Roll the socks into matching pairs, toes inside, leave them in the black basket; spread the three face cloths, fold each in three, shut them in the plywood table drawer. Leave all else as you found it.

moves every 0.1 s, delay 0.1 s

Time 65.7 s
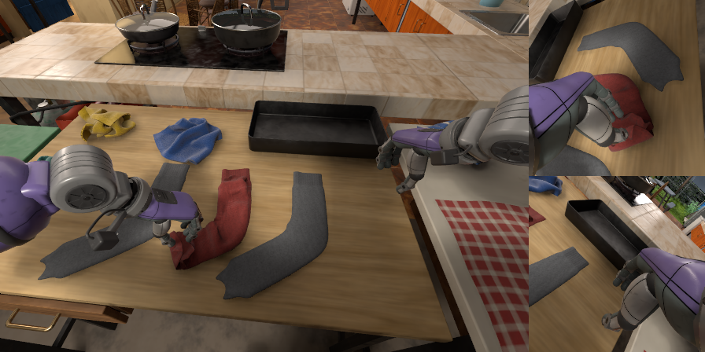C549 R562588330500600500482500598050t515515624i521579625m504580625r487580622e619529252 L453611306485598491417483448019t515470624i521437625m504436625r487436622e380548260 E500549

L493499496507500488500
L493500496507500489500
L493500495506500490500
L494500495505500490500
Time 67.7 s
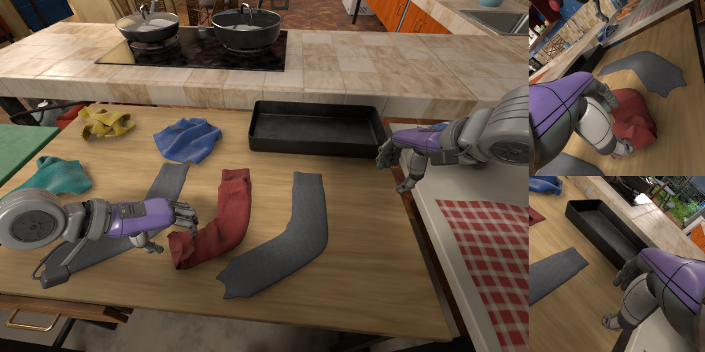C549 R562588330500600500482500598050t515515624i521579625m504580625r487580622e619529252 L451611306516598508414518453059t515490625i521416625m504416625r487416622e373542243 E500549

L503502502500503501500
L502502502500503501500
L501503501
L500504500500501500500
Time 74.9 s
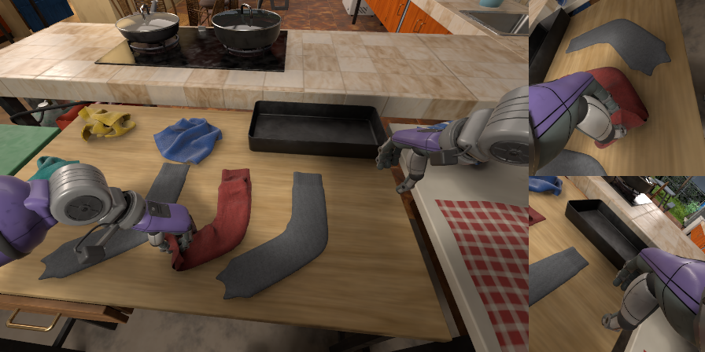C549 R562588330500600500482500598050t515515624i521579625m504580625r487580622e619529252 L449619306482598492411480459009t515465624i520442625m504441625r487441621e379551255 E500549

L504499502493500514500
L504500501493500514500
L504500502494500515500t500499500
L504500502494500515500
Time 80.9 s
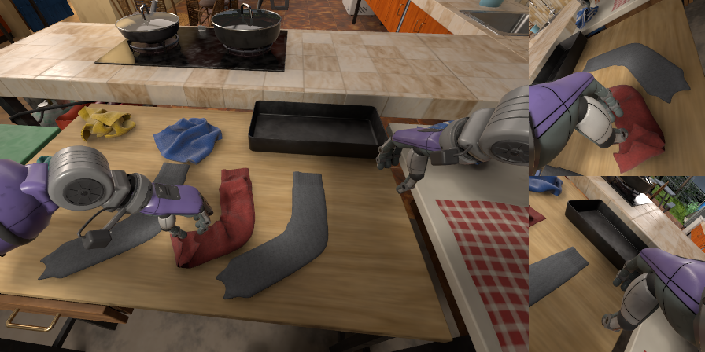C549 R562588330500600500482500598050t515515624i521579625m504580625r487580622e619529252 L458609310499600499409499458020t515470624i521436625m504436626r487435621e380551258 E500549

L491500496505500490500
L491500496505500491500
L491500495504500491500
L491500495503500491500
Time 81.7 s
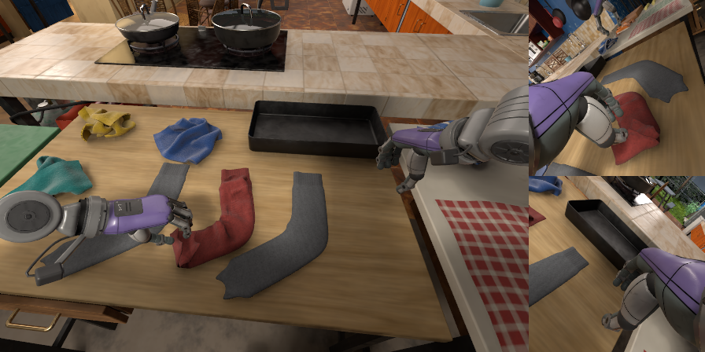C549 R562588330500600500482500598050t515515624i521579625m504580625r487580622e619529252 L452609307525596511413527459020t515470624i521436625m504436626r487435621e373543242 E500549

hold
hold
hold
L496501498500500499500t500506501i500495501m500495500r500495500
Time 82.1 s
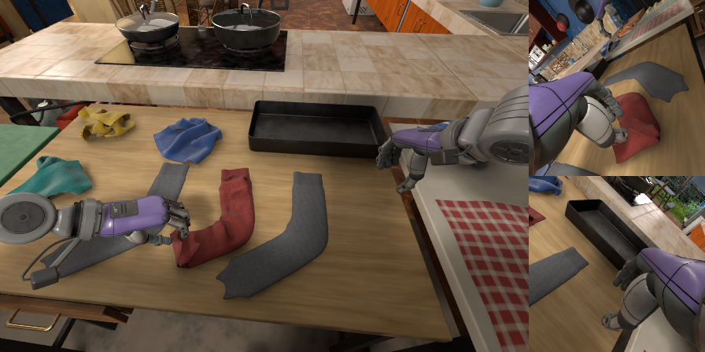C549 R562588330500600500482500598050t515515624i521579625m504580625r487580622e619529252 L451609307526596513413529460020t515470624i521436625m504436626r487435621e373543241 E500549

L492501496
L490502495500500499500
L489503495
L489504495500500499500
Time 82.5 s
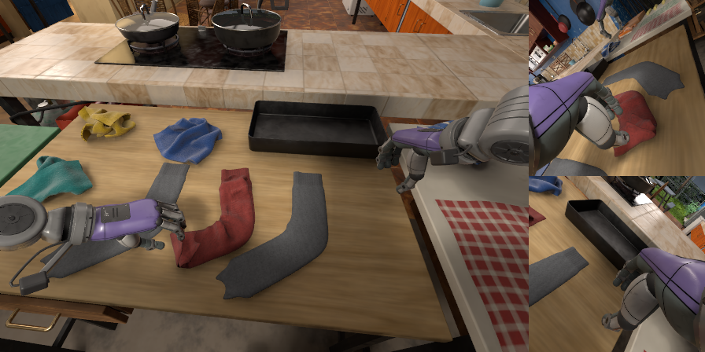C549 R562588330500600500482500598050t515515624i521579625m504580625r487580622e619529252 L448609305528595513414530460030t515476625i521431626m504431626r487431621e372541239 E500549

L490504496501500498500
L491505497
L492506497501500499500
L495507498501500498500
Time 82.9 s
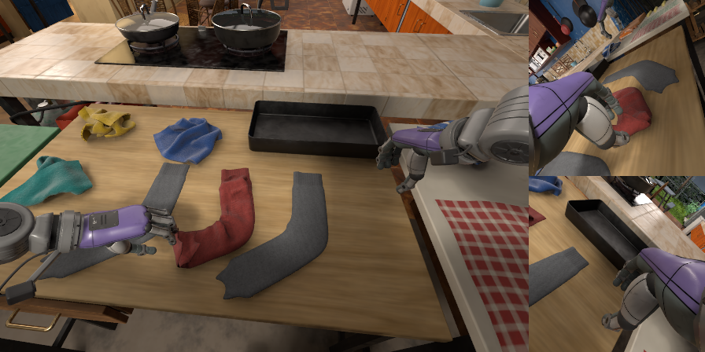C549 R562588330500600500482500598050t515515624i521579625m504580625r487580622e619529252 L444611304530595514414533460030t515476625i521431626m504431626r487431621e371539237 E500549

L498508499
L501510500
L503512501
L505511502499500501500
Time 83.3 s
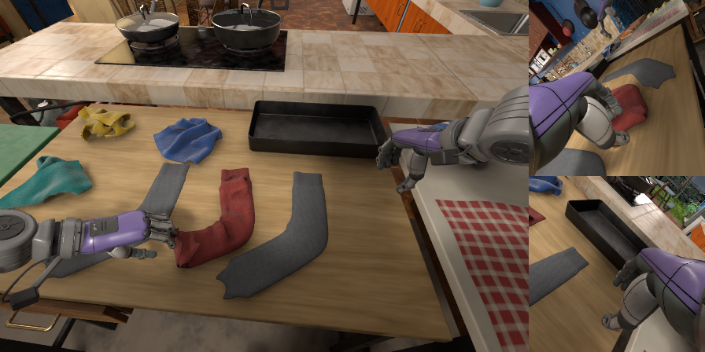C549 R562588330500600500482500598050t515515624i521579625m504580625r487580622e619529252 L443616303531594514415534460030t515476625i521431626m504431626r487431621e372542237 E500549

L507510503499500502500
L508507504499500503500
L507505503498500503500
L506504503498500504500
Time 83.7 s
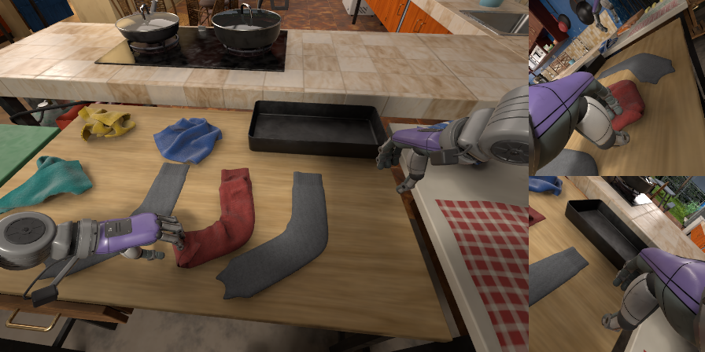C549 R562588330500600500482500598050t515515624i521579625m504580625r487580622e619529252 L446619305528595513414531460030t515476625i521431626m504431626r487431621e373545239 E500549

L504504502498500504500
L504503501498500504500
L503502501498500504500
L502502501499500503500e501498506
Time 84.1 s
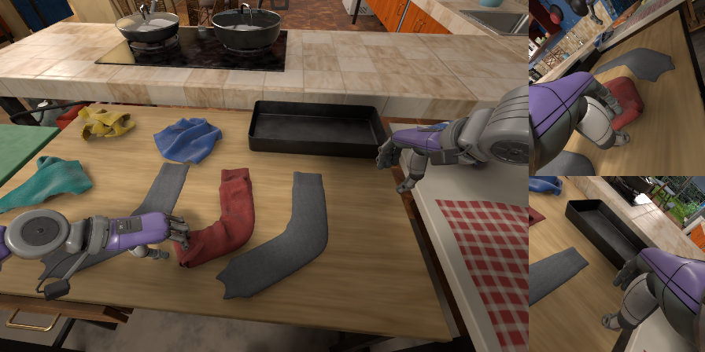C549 R562588330500600500482500598050t515515624i521579625m504580625r487580622e619529252 L448621305522597510412524459030t515476625i521431626m504431626r487431621e373546242 E500549

L501502501499500503500
L501502501499500503500
L501502501499500503500
L501501501499500502500
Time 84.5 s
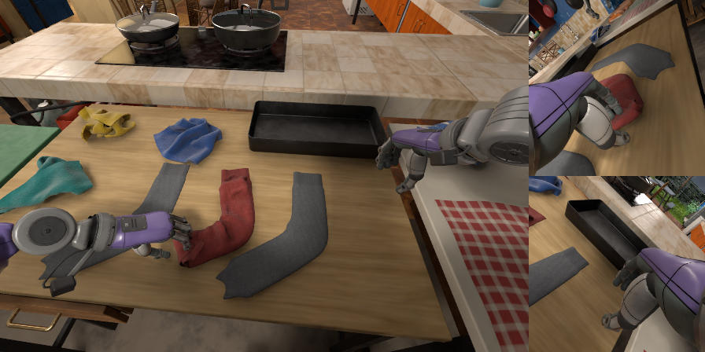C549 R562589330500600500482500598050t515515624i521579625m504580625r487580622e619529252 L448622306518598508411520458030t515476625i521431626m504431625r487431621e374546244 E500549

L501501500499500502500t499500499i499500499
L501501500
hold
hold
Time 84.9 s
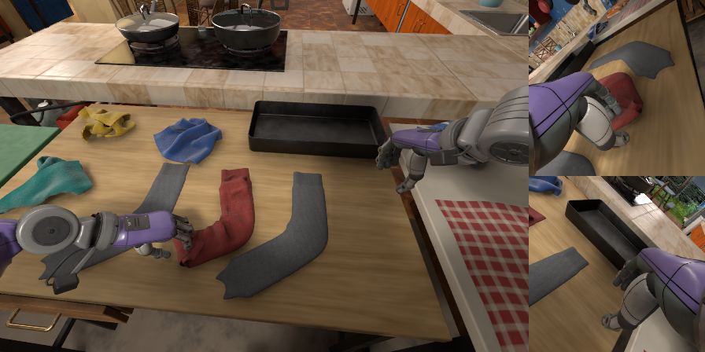C549 R562588330500600500482500598050t515515624i521579625m504580625r487580622e619529252 L448622306516599507411517458030t515476624i520431625m504431625r487431621e374546245 E500549

hold
L501501500500500499500t500496501i500503501m500505500r500504500
L502501501501500497500
L502500501502500496500t500496500i501504500m500505500r500504500
L502501501502500496500t500495500i501506500m500505500r500504500
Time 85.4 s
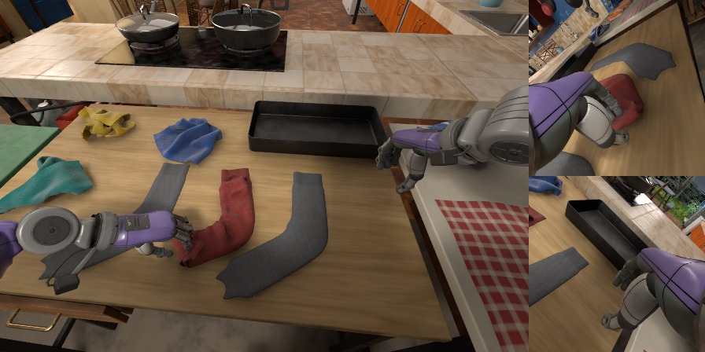C549 R562588330500600500482500598050t515515624i521579625m504580625r487580622e619529252 L449622306518598508411520458023t515473625i521434626m504435625r487434621e374547245 E500549

L502501501502500495500t500495500i500506500m500505500r500504500
L502501500502500494500t500496500i500505500m500505500r500504500
L502501500503500493500t500495500i500506500m500505500r500504500
L502502501504500492500t500495500r500504500
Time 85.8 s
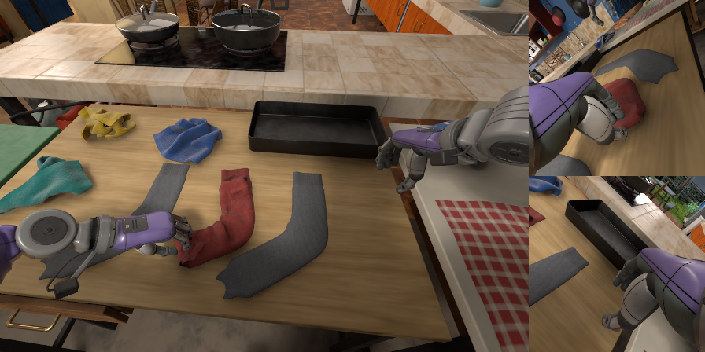C549 R562588330500600500482500598050t515515624i521579625m504580625r487580622e619529252 L450622306526596511413529459012t515468625i521441626m504441625r487439621e374548244 E500549

L501502500505500489500t500499500i500502500m500501500r500506500
L500502500506500488500t501493498i500505498m500503499r500509500
L500502501505500492500t501488496i499507497m500505498
L501502501502500497500t501486495i499508497
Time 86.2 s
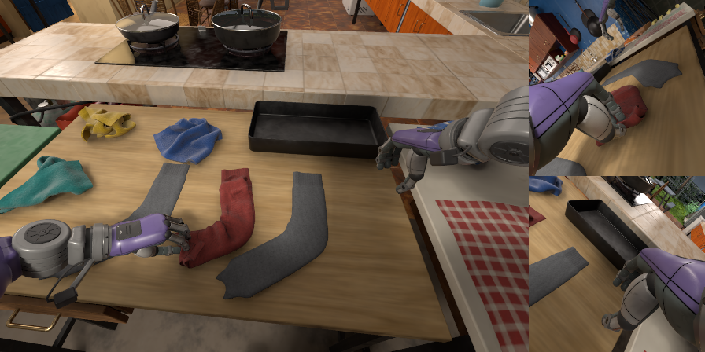C549 R562588330500600500482500598050t515515624i521579625m504580625r487580622e619529252 L451622307540590518419544462002t515462624i521445625m504444625r487447622e375552240 E500549

hold
L500500500t501489496
Lt501490497m501503499
Lt501491497i500507498
Lt501492497i500506498
Lt501494498i500505498m500502499r501501500
L501499500498500503500t500496499i500504499m500502500
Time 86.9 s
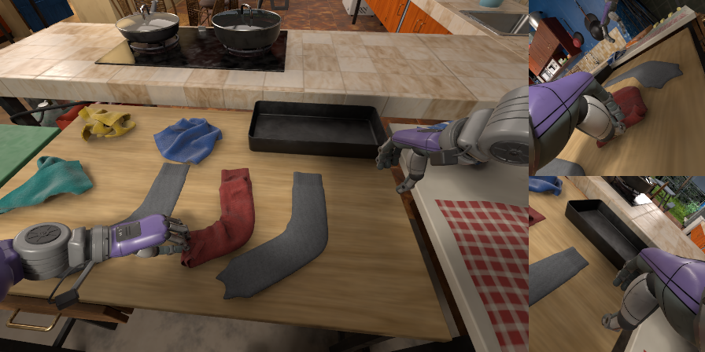C549 R562588330500600500482500598050t515515624i521579625m504580625r487580622e619529252 L451622307541589519419545462000t515461623i521445625m504446625r487449621e375553239 E500549

L501498500497500506500t500497499i500503499m500501500
L501497501497500508500r500501500
L502496501496500509500t500498499
L502495501495500510500t500499500i499502500
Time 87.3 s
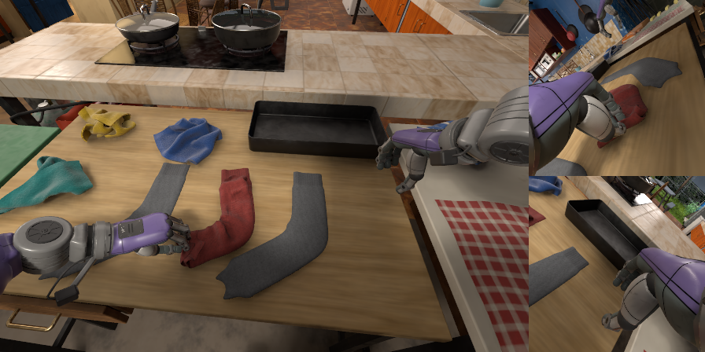C549 R562588330500600500482500598050t515515624i521579625m504580625r487580622e619529252 L451621307534593516416538461001t515461624i521446625m504446625r488450621e374550241 E500549

L502495501495500510500
L502495501494500511500i500501500
L502496501494500512500r500501500
L501496501494499513500t500499500
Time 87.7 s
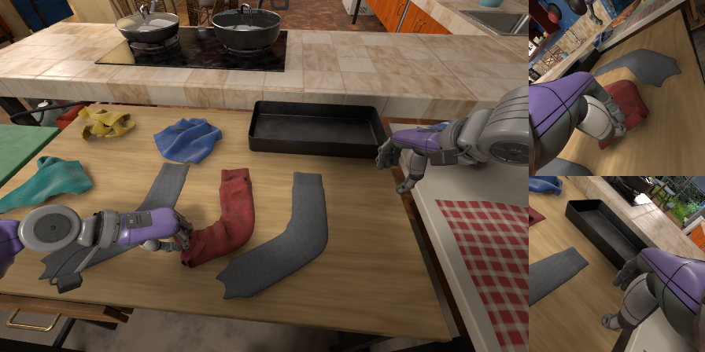C549 R562588330500600500482500598050t515515624i521579625m504580625r487580622e619529252 L451619307520598509411522459001t515462624i521446626m504446625r488451621e374546246 E500549

L502495501494499514500
L502495502493500515500
L503495502493500514500
L503495503493500514500
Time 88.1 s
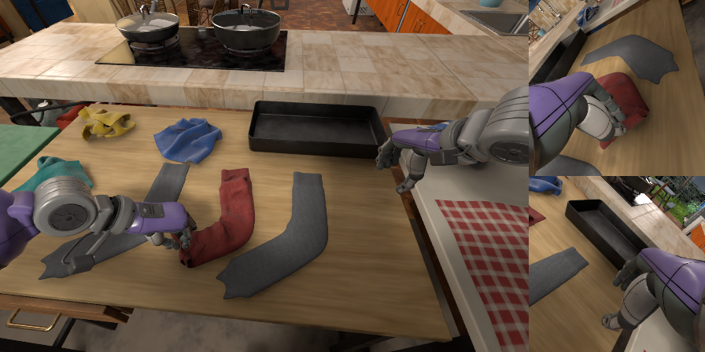C549 R562588330500600500482500598050t515515624i521579625m504580625r487580622e619529252 L451618307499600499410499457002t515463624i521446626m504446625r488452621e377547253 E500549

L504495503493500514500
L505496502493500514500
L505497502494500515500
L504498502494500515500e517501528
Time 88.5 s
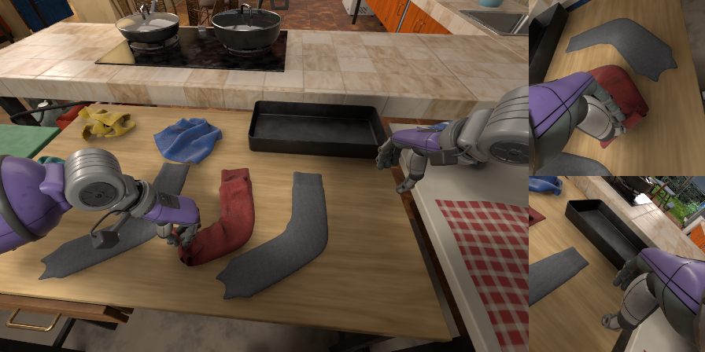C549 R562588330500600500482500598050t515515624i521579625m504580625r487580622e619529252 L452615308478597489412475459002t515463624i521446626m504446625r488452621e382549263 E500549

L504499502493500514500
L505500502493500514500
L505501502494500513500
L505501502494500513500
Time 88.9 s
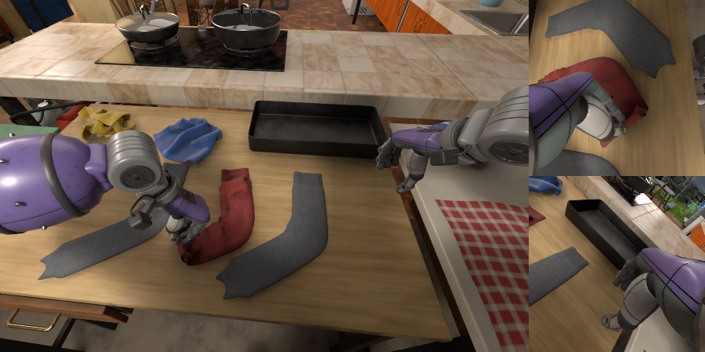C549 R562588330500600500482500598050t515515624i521579625m504580625r487580622e619529252 L453615308457588480421453462002t515463624i521446625m504446625r488452621e390550275 E500549

L505501502494500513500
L506501503495501512500
L506501503495501511500
L505501502495500510500
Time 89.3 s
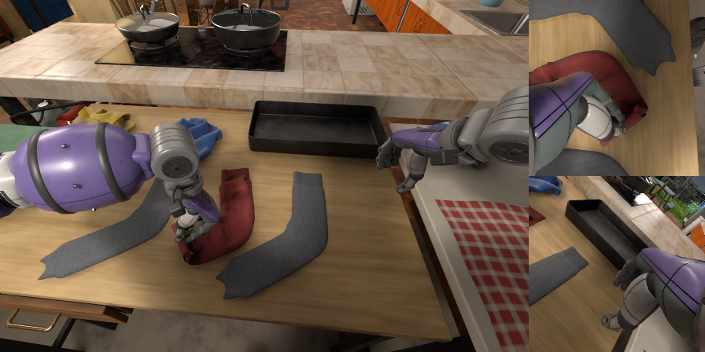C549 R562588330500600500482500598050t515515624i521579625m504580625r487580622e619529252 L455615309442576473431435467002t515463624i521446625m504446625r488452621e400551284 E500549

L505501502496500509500
L504502502496500508500
L503501501497500507500
L502500501498500504500
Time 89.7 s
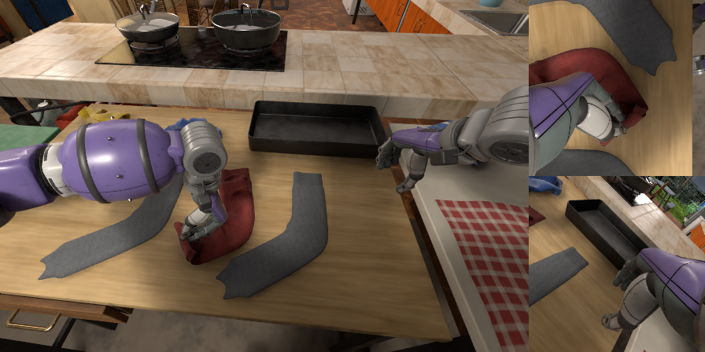C549 R562588330500600500482500598050t515515624i521579625m504580625r487580622e619529252 L456615310431565468441424472002t515463624i521446625m504446625r488452621e409552290 E500549

hold
hold
hold
hold
L498500498
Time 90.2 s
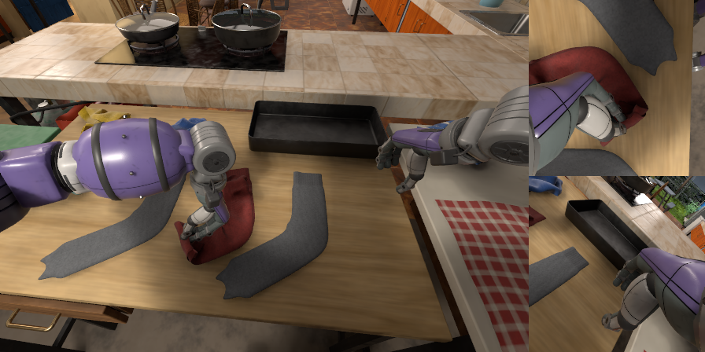C549 R562588330500600500482500598050t515515624i521579625m504580625r487580622e619529252 L457615310429562466444422473002t515463624i521446625m504446625r488452621e411553292 E500549

L496500496501499499500
L495500496501498499500
L494500495500497499500
L493500494500497499500
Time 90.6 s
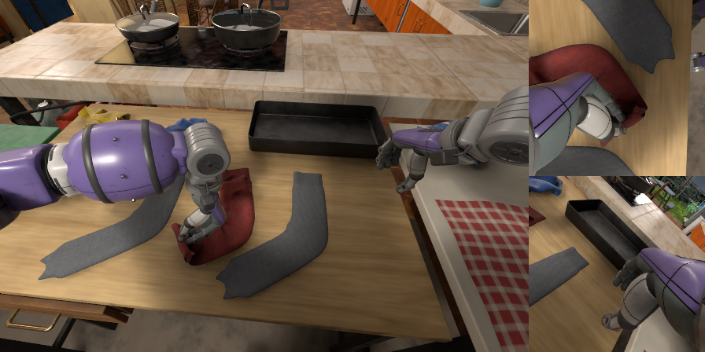C549 R562588330500600500482500598050t515515624i521579625m504580625r487580622e619529252 L455615309431563466444423471002t515463624i521446625m504446625r488452621e409552290 E500549

L493500494501498499500
L492500494501498499500
L492500494500497499500
L492500495500497499500
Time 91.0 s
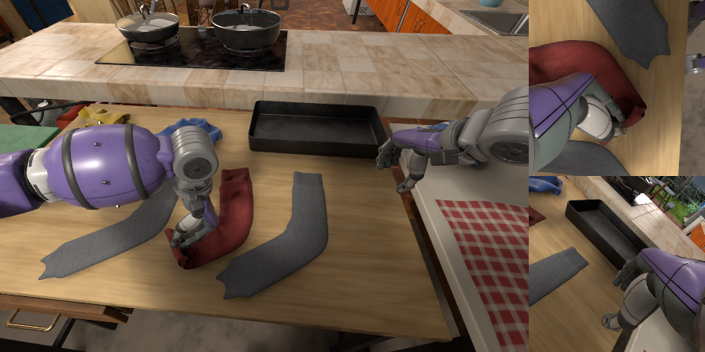C549 R562588330500600500482500598050t515515624i521579625m504580625r487580622e619529252 L452615306433565464444424468002t515463624i521446625m504446625r488452621e405552288 E500549

L493500495500498499500
L495500495500498499500
L496500496501498499500
L497500498
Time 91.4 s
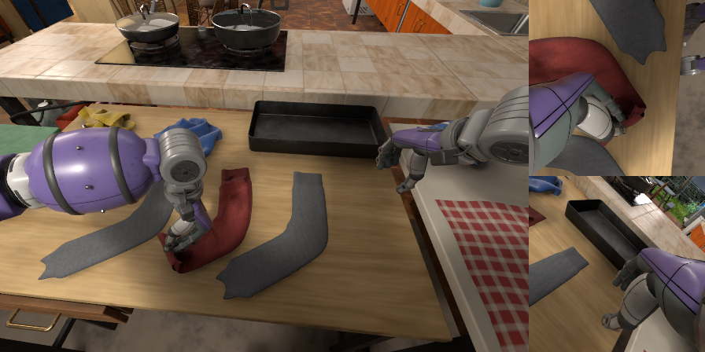C549 R562588330500600500482500598050t515515624i521579625m504580625r487580622e619529252 L449615304435566462443425466002t515463624i521446625m504446625r488452621e401552285 E500549

hold
hold
L501500501499500500500e502497503
L502500502499499501500
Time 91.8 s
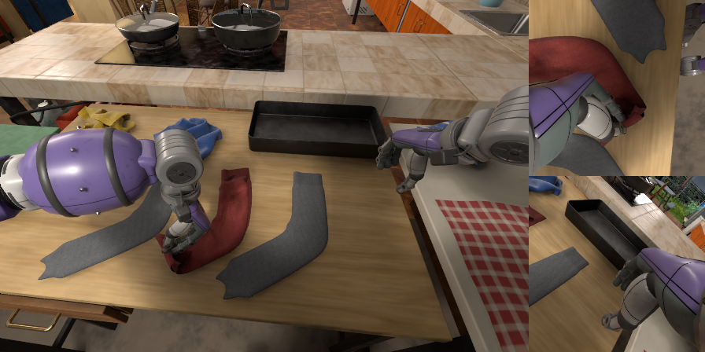C549 R562588330500600500482500598050t515515624i521579625m504580625r487580622e619529252 L449615303436566462443425466002t515463624i521446625m504446625r488452621e400552284 E500549

L503500502499499501500
L504501502499499501500
L504502503499498501500
L505502503499498502500
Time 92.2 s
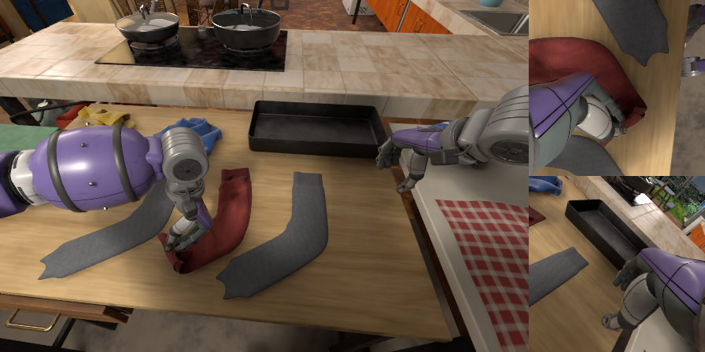C549 R562588330500600500482500598050t515515624i521579625m504580625r487580622e619529252 L450615304435565459445424466002t515463624i521446625m504446625r488452621e402551286 E500549

L505502503499499502500
L505502504499498502500
L506502504499498501500
L506503504499498501500
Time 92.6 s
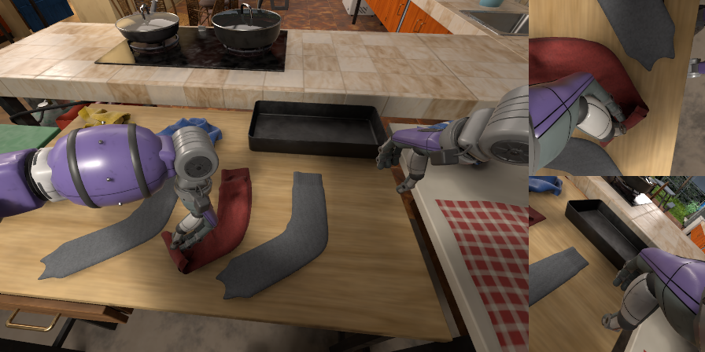C549 R562588330500600500482500598050t515515624i521579625m504580625r487580622e619529252 L453616306435562456448422466001t515462624i521446625m504446625r488452621e405552288 E500549

L506503504499498501500
L506504504499498501500
L506504504499497501500
L506504504
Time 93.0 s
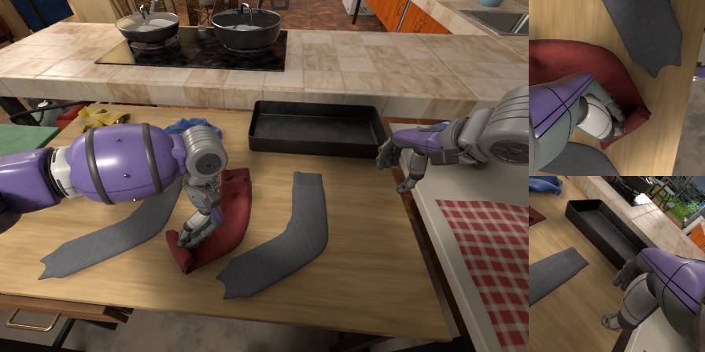C549 R562588330500600500482500598050t515515624i521579625m504580625r487580622e619529252 L455617307435560453451420465001t515462624i521446625m504446625r488452621e409554290 E500549

L505503504500498501500
L504504503499498502500
L503504502
L503503502
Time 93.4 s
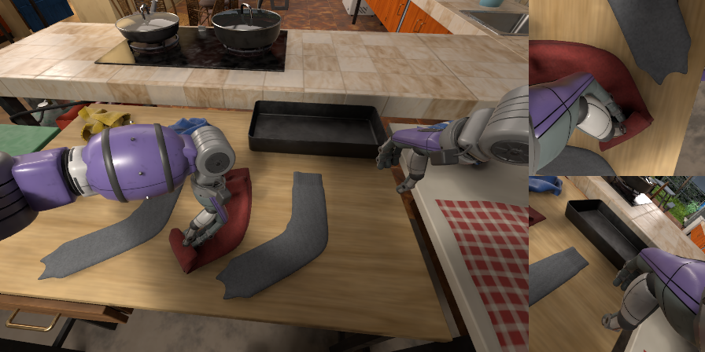C549 R562588330500600500482500598050t515515624i521579625m504580625r487580622e619529252 L457619309436558450454419465001t515462624i521446625m504446625r488452621e412555291 E500549

hold
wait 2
L501499501t500499500m500499501r500499500
L501498501t500502500i500497500m500496501r499494501
L501498501t500505500i500493500m500493500r500492500
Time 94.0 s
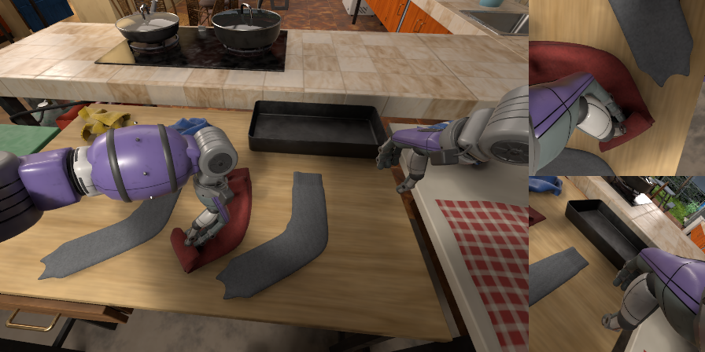C549 R562588330500600500482500598050t515515624i521579625m504580625r487580622e619529252 L458619309436558450454419465002t515463625i521446625m504446625r488451621e414555292 E500549

L501498501t500506500i500492500m500492500r500488500
L501498501
L501498500m500495500r500494500
hold
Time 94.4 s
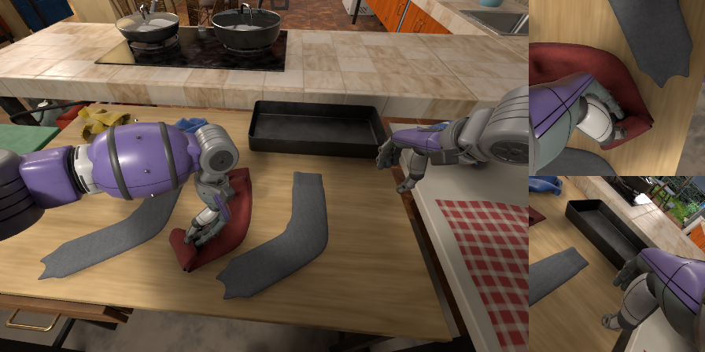C549 R562588330500600500482500598050t515515624i521579625m504580625r487580622e619529252 L458618310436558450453419465014t515468625i521439625m504439625r487440622e414555292 E500549

L500499500
hold
hold
hold
L503498502502500498500m499499501
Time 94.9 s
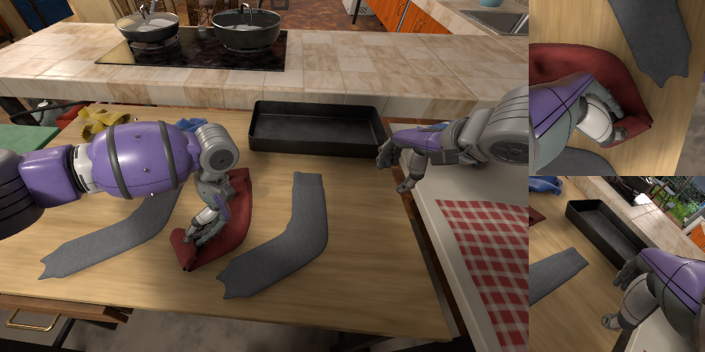C549 R562588330500600500482500598050t515515624i521579625m504580625r487580622e619529252 L459618310436558450453419465016t515469625i521438625m504437625r487437622e414555292 E500549

L506496504504501495500
L507494505505503493500m500500501
L506493504506503492500m500501500
L503494502507502491500
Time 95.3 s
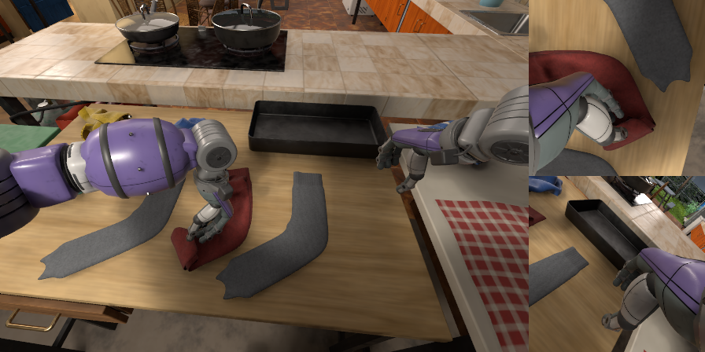C549 R562588330500600500482500598050t515515624i521579625m504580625r487580622e619529252 L461616311439565455448424462017t515469625i521438625m503436626r487437622e412554292 E500549

L500494500507501490500
L498493499508500489500m500501500
L498493498508500488500
L497494498509500487500
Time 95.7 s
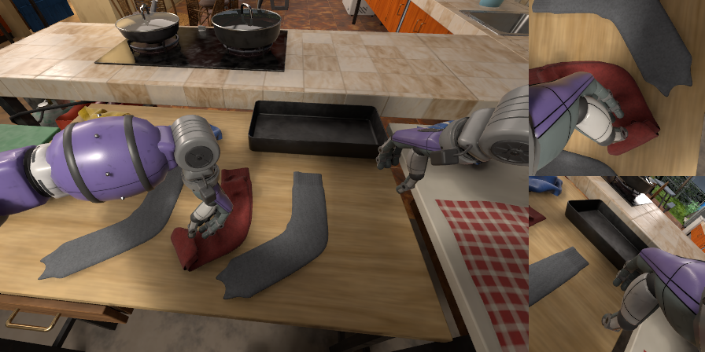C549 R562588330500600500482500598050t515515624i521579625m504580625r487580622e619529252 L462614312448578464436437455017t515469625i521438625m504437626r487437622e404553287 E500549

L497495498509500487500
L497495498509499487500e475495478
L497495498509499487500
L496496497509500486500
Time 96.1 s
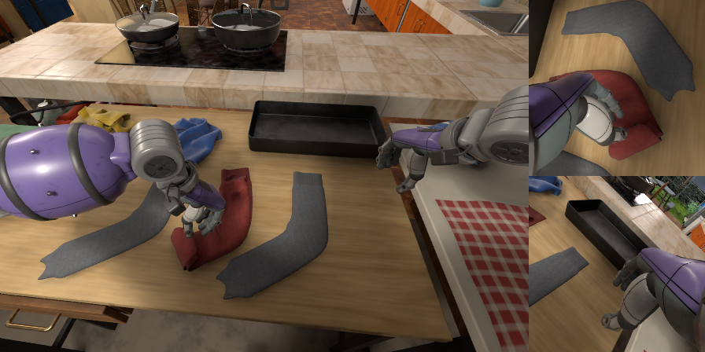C549 R562588330500600500482500598050t515515624i521579625m504580625r487580622e619529252 L461612312465591476426458448016t515469625i521438625m504438626r487437622e394551278 E500549

L495498496509500486500
L494499496509500487500
L493499495509500487500
L492499494508500487500
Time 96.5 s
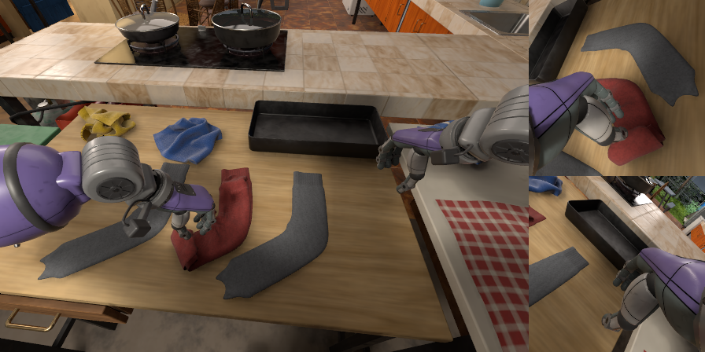C549 R562588330500600500482500598050t515515624i521579625m504580625r487580622e619529252 L460610311485598489420481443016t515469625i521438625m504438626r487437622e384550266 E500549

L491499494508500488500
L491499494508500489500
L490500493508500489500
L491500493507500490500
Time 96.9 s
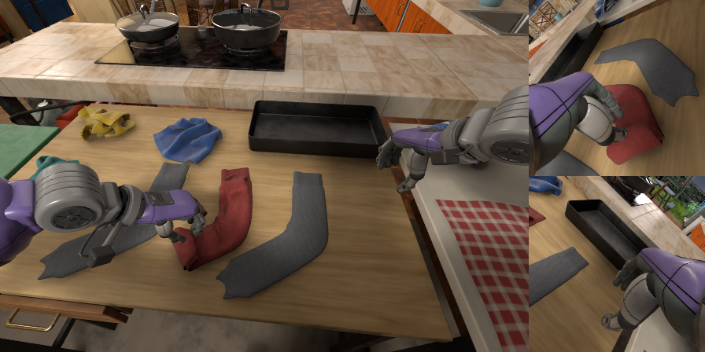C549 R562588330500600500482500598050t515515624i521579625m504580625r487580622e619529252 L457610308503600502418503442016t515469625i521438625m504438626r487437622e376546252 E500549

L491500494506500491500
L493501495505500492500
L494501496504500493500
L496500497503500496500
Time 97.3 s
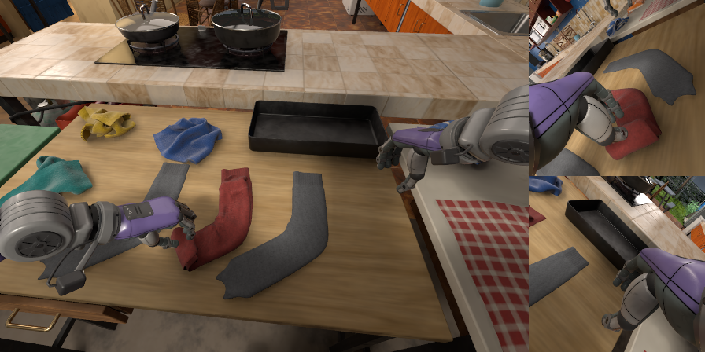C549 R562588330500600500482500598050t515515624i521579625m504580625r487580622e619529252 L454610306516598511420520444016t515469625i521438625m504438626r487437622e373542243 E500549

hold
hold
L500500501
hold
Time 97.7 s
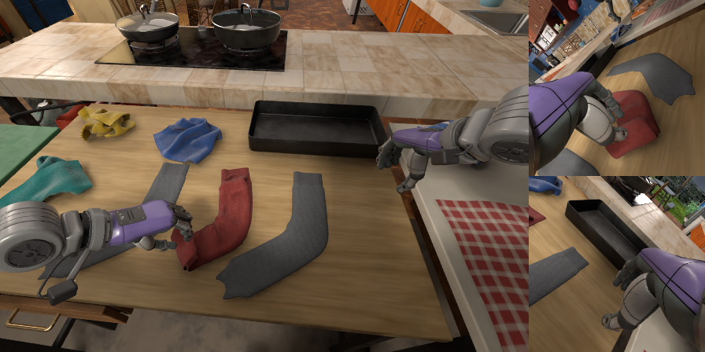C549 R562588330500600500482500598050t515515624i521579625m504580625r487580622e619529252 L453610305520597514421524444016t515469625i521438625m504438626r487437622e372541241 E500549

Lt500502500i500498500m500498500r500498500
L498501499500501499500t500508500i500492500m500492500r500492500
L496501497501501498500t500508500i500492500r500492500
L495501497501502498500
